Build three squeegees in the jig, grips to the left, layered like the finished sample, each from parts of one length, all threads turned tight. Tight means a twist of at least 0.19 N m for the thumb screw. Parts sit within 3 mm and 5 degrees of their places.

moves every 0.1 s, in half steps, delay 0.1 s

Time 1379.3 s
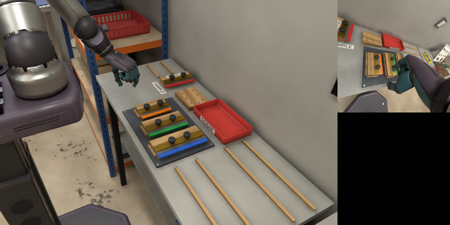C538 R463630465500600500599500487022t515521624i515573625m506543574r490540566l478539559e389504458

hold
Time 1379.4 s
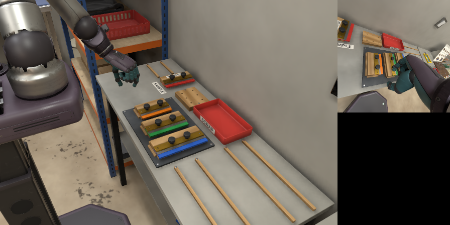C538 R463630465500600500599500487022t515521624i515573625m506543574r490540566l478539559e389504458

done
